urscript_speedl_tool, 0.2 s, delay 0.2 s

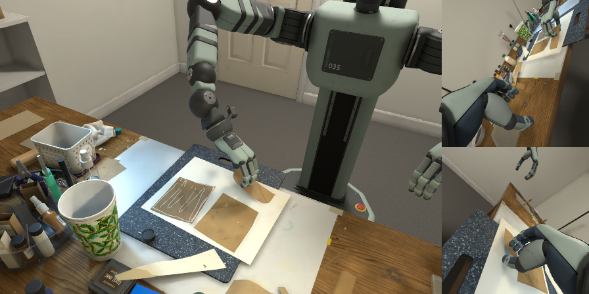R 61 512 552, 14 98 -14, 67 -19 -72, 20, tips 13 23 104, 18 55 105, 3 56 105, -10 55 102. L 396 416 432, -14 99 -9, 85 16 50, 52, tips 13 -7 105, 17 -72 105, 3 -72 105, -11 -72 102. Camera 1307, 0 60 80, 100 -1 0

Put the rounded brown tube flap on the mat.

speedl(in_tool([0.001, -0.023, -0.006, 0.00, 0.00, 0.00]), a=5) # right
rq_move(239) # right
set_thumb([0.000, 0.000, 0.000]) # right
set_index([0.000, 0.000, 0.000]) # right
set_middle([0.000, 0.000, 0.000]) # right
set_ring([0.000, 0.000, 0.000]) # right
speedl(in_tool([0.000, 0.000, 0.000, 0.00, 0.00, 0.00]), a=5) # left
rq_move(92) # left
set_thumb([0.000, 0.000, 0.000]) # left
set_index([0.000, 0.000, 0.000]) # left
set_middle([0.000, 0.000, 0.000]) # left
set_ring([0.000, 0.000, 0.000]) # left
